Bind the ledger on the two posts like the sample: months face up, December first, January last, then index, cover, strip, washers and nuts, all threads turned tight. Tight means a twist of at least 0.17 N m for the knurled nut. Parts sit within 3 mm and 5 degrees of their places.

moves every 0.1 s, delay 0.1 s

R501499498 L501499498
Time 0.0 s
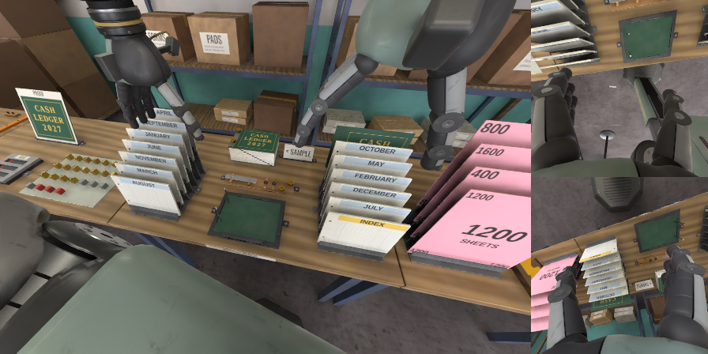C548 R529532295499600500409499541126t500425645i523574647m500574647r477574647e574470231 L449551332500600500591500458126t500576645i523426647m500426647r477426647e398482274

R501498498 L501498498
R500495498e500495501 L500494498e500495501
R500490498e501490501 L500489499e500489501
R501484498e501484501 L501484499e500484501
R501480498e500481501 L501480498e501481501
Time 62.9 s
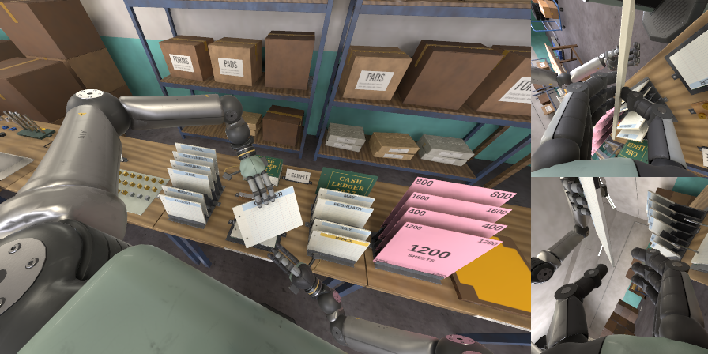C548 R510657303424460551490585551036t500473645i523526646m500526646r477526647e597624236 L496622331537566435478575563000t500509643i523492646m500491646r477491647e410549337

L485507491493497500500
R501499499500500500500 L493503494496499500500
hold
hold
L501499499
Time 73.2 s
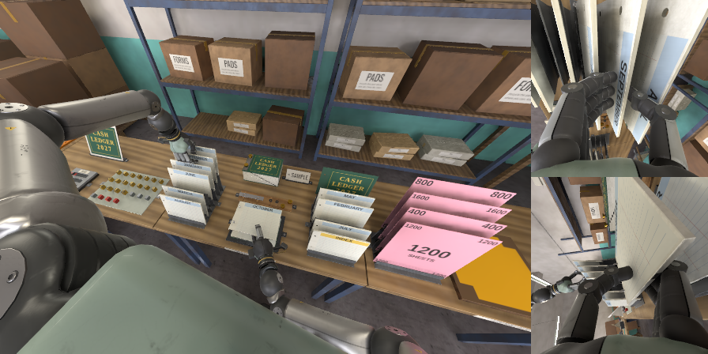C548 R491679338477520595507598482000t500510634i523527648m500527648r477527647e568633240 L413641406513596524521474594012t500516645i523488646m500486646r477486646e386548320

R501517498 Lt500495500i500504500m500504500r500504500
R501511499 Lt500500499i500499500m500504500r500504500
R500506499 Lt500501499m500505500r500504500
Lt500497499i500501500m500501500r500499500
Lt500487495i500505498m500504498r500503498
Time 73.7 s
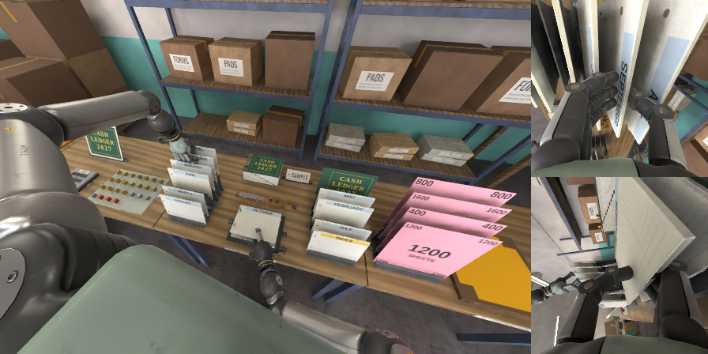C548 R491687338477520595507598482000t500510634i523527648m500527648r477527647e564634239 L413641406513596524521474594006t500515645i523490646m500490647r477490647e386548320

Lt500477490i500510497m500508496r500508497
Lt500473485i500513494m500513493r500512494
Rt500501497i500498499m500498499r500498499 L501497499t500475486i500514494r500512495
R501500499t500500499i500499500m500499500r500499500 L501494499500500500500
Rt500500501i500501500m500501500r500501500 L501489499499500500500r500512495
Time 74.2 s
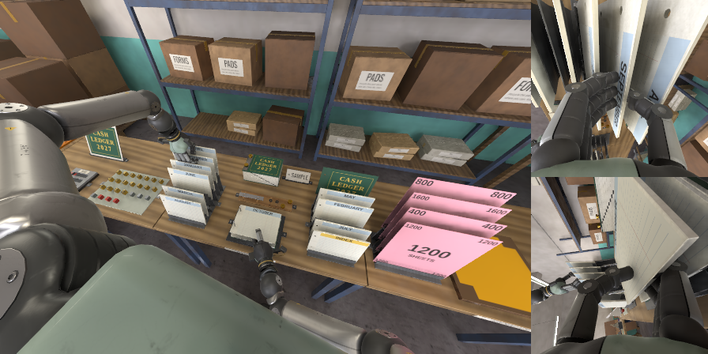C548 R491687338477520595507598481000t500511633i523528648m500527648r477527647e564634239 L413641406513596523521475594002t500511645i523491646m500491646r477491646e386548320

R501500498t500500501 L502479498498500500500
L503470496498500499500
R500500495t500500499i500501500m500501500r500501500 L506463492498500497500
R500500490t500493503i500501499m500502499r500502499 L509460489497500495500
R499500481t500478508i500503498m500504499r500505499 L517460487497500493500
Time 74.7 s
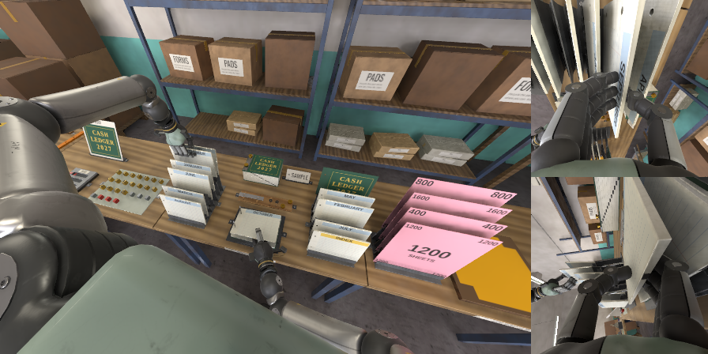C548 R491687337477520595507598481004t500509635i523530649m500530648r477529648e564634238 L414630405514597519521478595002t500510644i523491646m500491646r477491646e386545319

R498500473500501500500t500467509i500507497m500508498r500509498e503503491 L526464487498500492500e499490497
R498500467t500472507i500509497m500512498r500511499 L533469487498500492500t500478488i500514494m500514494r500514494
R498500466500500500500t500478505i500510498m500510499r500506500 L535475488498500493500
R498500470t500490501i500508499m500502500r500501501 L527483491498500494500t500481489i500515493r500514493
R499498480t500496499i500501500m500497501r500497501 L516490494499500496500
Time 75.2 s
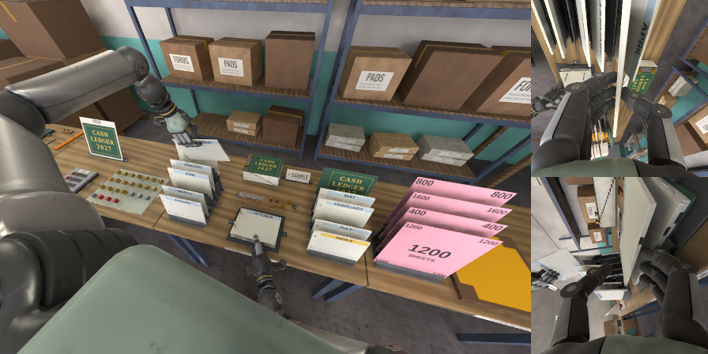C548 R490687324477520595507598481044t500477646i523538646m500539646r477539646e566636233 L429612399527595515518480596000t500508643i523491647m500490646r477490646e385540318

R499499488i500497501m500495501r500496500 L507495496
R500499496i500495502r500496500
Rt500499500i500494501m500496500r500497500
Rm500497500r500497500
Ri500496500m500497500r500497500 Lt500481491i500516493m500515493r500515493
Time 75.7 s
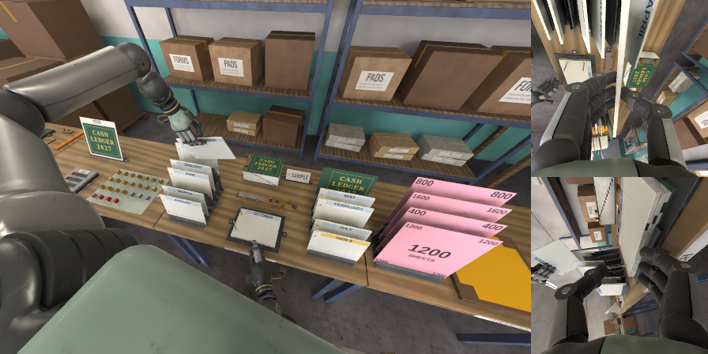C548 R490687319477520595507598481044t500473645i523536647m500535647r477535647e567636230 L433610398531594514517480597000t500508643i523491646m500490646r477490646e385540318

Ri500496500m500497500r500497500
Ri500496500m500496500r500496500 L501498498
Ri500496500
Ri500497500m500496500r500496500
R501498498501499500500i500497500 L505498497499500499500
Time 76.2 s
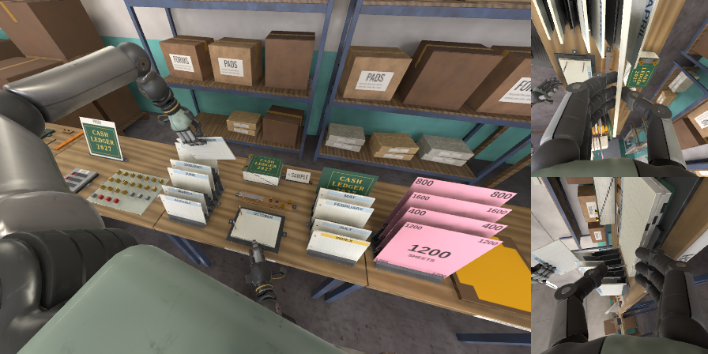C548 R490687319477520595507598481040t500473645i523531647m500531647r477531647e567636230 L433610398531594514517480597000t500508643i523491647m500491646r477490646e385540318

R503496497502498500500i500497500m500497500r500497500 L512497495498499498500
R506493495505496501500i500497500m500497500r500497500 L524496493495498496500
R509489493508493501500 L538496490493497493500
R512487492509491501500 L546496488491496491500
R513485491511491501500i500499500 L551495486490495490500
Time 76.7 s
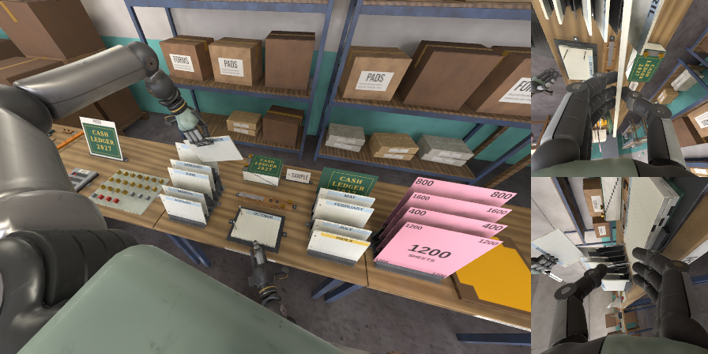C548 R492684317471513595508599488036t500473645i523527647m500527647r477527647e572635230 L443609395536593509513486598000t500508644i523491647m500491646r477490646e388539321

R512485491511491501500 L549496484489495491500e511499510
R511485491511490501500 L545497480488495492500e512499510
R511485491511490501500 L536501475487496495500e511500509
R512485491511490501500 L527505469485496499500
R512485491511490501500 L520507464484496502500
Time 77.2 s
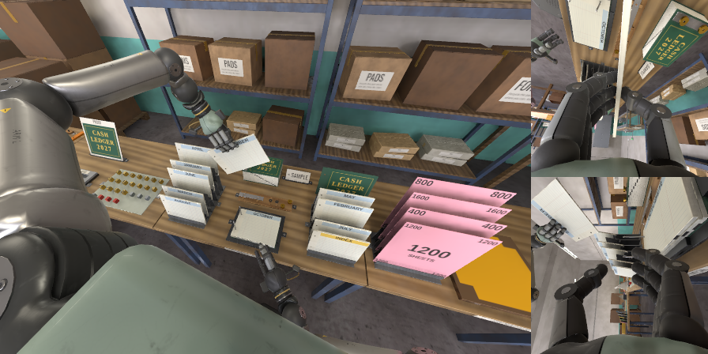C548 R497676313454495589506599509035t500473645i523526647m500526647r477526647e583632232 L468609386549587493503507600000t500508644i523491647m500491646r477490646e394540326

R512484492512490501500 L517509461482496503500t500482491i500516492
R512485492511490501500 L515510461482496504500
R511485492511490501500 L515509462482496504500
R512485492511490501500 L515510461482496505500
R511485492511490501500 L516511461482497504500
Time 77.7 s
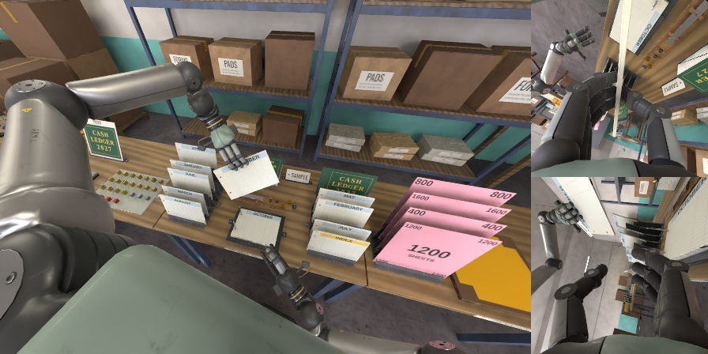C548 R503668308438477576501596530035t500473645i523526647m500526647r477526647e591628234 L477614365545583468494538592000t500508644i523491647m500491646r477490646e398542329

R512485492511490501500 L516510460482497504500
R512485492511490501500e509496500 L515510460482496504500
R511485493511491501500 L515510462482496504500e510509506
R510487493510492501500 L515511461482497504500
R508490495507494501500 L514511463483497504500
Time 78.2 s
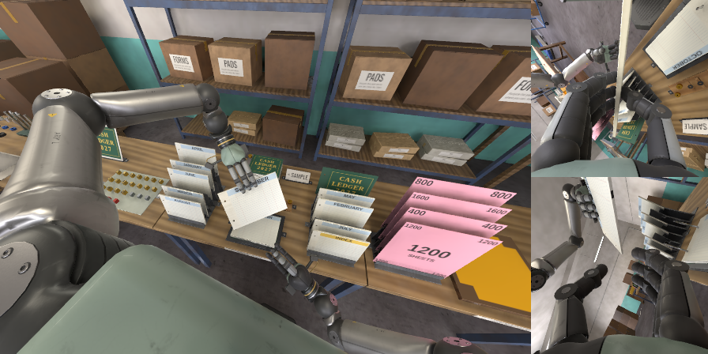C548 R508660304427463557493588547035t500473645i523526647m500526647r477526647e596624236 L485620344542572445483566573000t500508644i523491647m500491646r477491646e402547332

R504494496504496500500 L513510466485497504500
R502496497 L509506475489497502500
L506503484493498501500
L502501492t500483492r500516492
R500499499501500501500 L501499496499500500500
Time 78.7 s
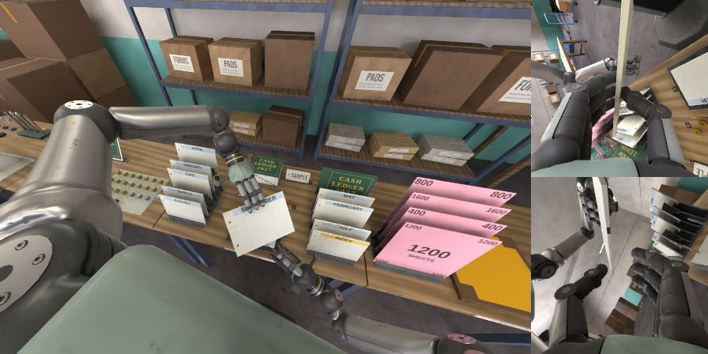C548 R511657302423460550489584552035t500473645i523526647m500526647r477526647e597623237 L490625329541560431476580555000t500508644i523491647m500491646r477491646e403553334

hold
R500499499500500500500
hold
hold
hold
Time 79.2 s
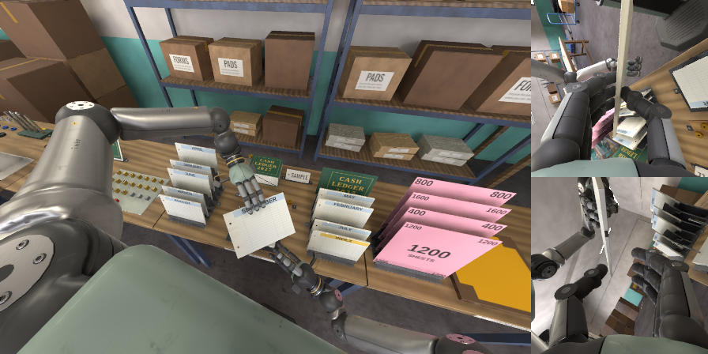C548 R510657302423459549489584553035t500473645i523526647m500526647r477526647e597623237 L491625328541559430476581554000t500509644i523491647m500491646r477491646e404554334

hold
L500499498
hold
Lt500484492i500517491m500515492
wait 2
R496491501499501500500
R492481505
R488472511498501499500
R486468515498501499500
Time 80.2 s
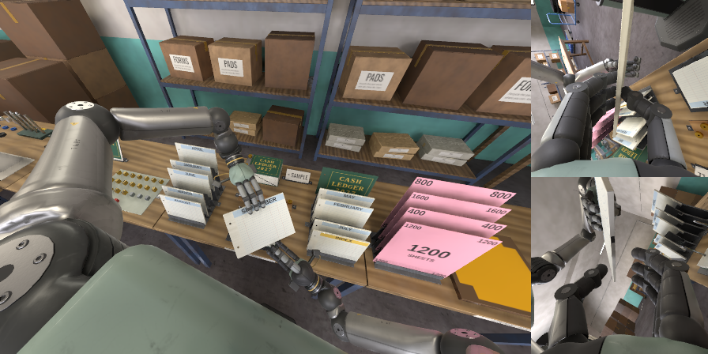C548 R508652305424460551490585552035t500473645i523526647m500526647r477526647e599621239 L491625328541559430476581554000t500509644i523492646m500491646r477491646e403554334

R489469515
R493474512
R497483506 L500499498
R500492501
R501497499
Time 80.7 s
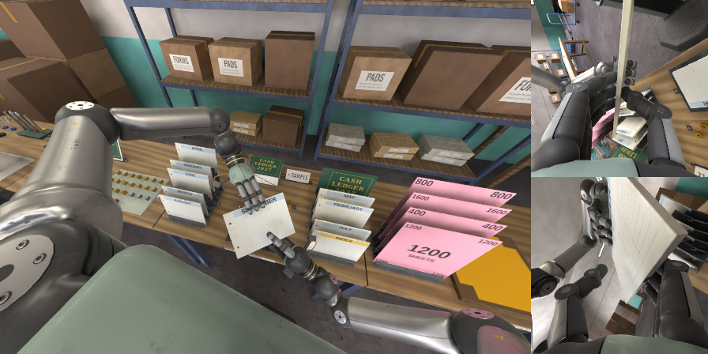C548 R503639311424461552491586551035t500473645i523526647m500526647r477526647e604614246 L491625328541559430476581554000t500509644i523492646m500491646r477491646e404554334

R501498498500500500500
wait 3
R500499499
Lt500484493r500516491
R500500499
hold
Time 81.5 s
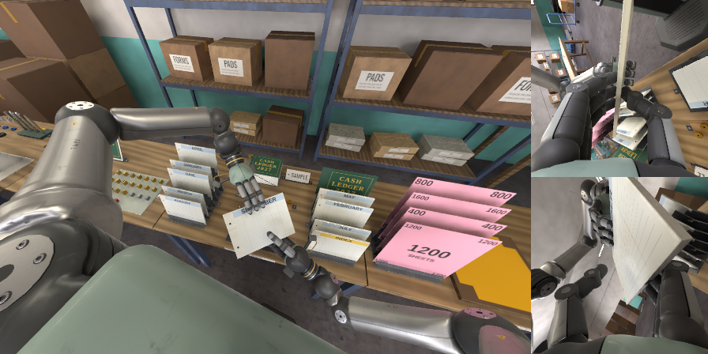C548 R504639311424461552491586551035t500473645i523526647m500526647r477526647e605613247 L490625328541559430476581554000t500509644i523492646m500491646r477491646e403554334

hold
R500499498
hold
Rt500515500i500499500m500499500r500499500
Rt500524492
Rt500525490
Rt500524488m500499500r500499500
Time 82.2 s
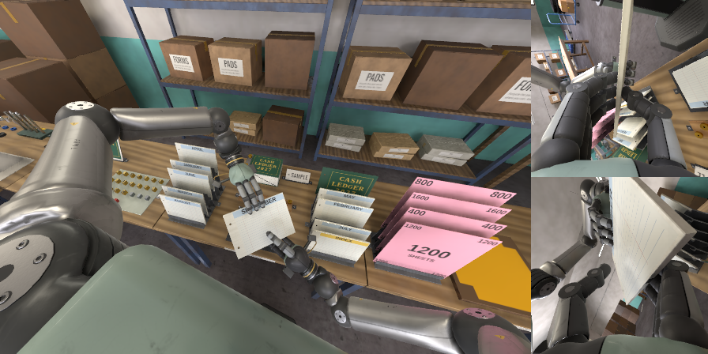C548 R503639311424461552491586551026t500482645i523525647m500525647r477525647e604613247 L490625328541559430476581554000t500510644i523492646m500492645r477492645e403554334

Rt500520489
Rt500517491
Rt500513493
Rt500512494
Rt500513493i500498500m500498499r500497499
